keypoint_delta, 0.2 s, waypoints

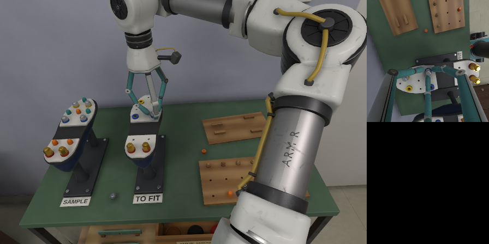R -113 411 504, 0 100 0, -64 0 -77, 23, tips 0 -18 200, 16 9 199, -15 9 199. Base. Camera 590, -4 67 74, 100 6 0

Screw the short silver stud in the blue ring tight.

R500500499475500514526500486t500499500i501500500m499500501 B500500500
